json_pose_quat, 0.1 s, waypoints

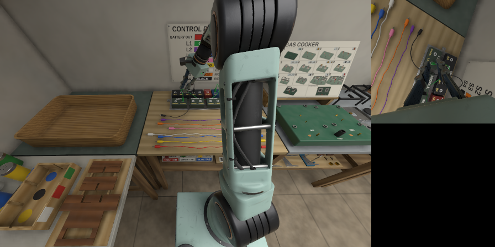R 607 138 164, 19 38 -90, 74 55 39, 21. Base. Camera -2 134 565, 65 0 -76, -1 -100 0
{"arm": {"position": [0.607, 0.138, 0.164], "rotation": [0.003, 0.419, 0.881, 0.218], "gripper": 0.021}, "base": [0.000, 0.000, 0.000]}

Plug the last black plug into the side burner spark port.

{"arm": {"position": [0.577, 0.168, 0.154], "rotation": [-0.082, 0.510, 0.813, 0.267]}}
